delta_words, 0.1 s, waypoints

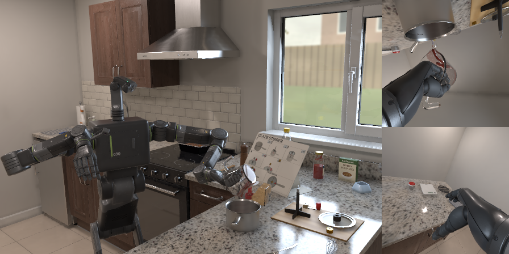R -377 440 1311, 35 88 -31, 7 -36 -93, 96, tips 15 -12 123, 21 106 124, 4 106 125, -13 107 122, -28 104 102. L 201 501 1533, 66 -68 -33, -23 -60 77, 0, tips 15 -44 123, 20 -61 124, 4 -56 125, -12 -58 121, -27 -60 109. Base. Camera 744, 0 19 98, 100 3 0

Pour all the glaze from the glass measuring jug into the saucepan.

R up 1 away 1 tipaway 0t500500500i500500500m500500500r500500500l500500500 L up 2 away 1 tipaway 0t499470483i500507498m500510495r499501499l498502500 B500500500
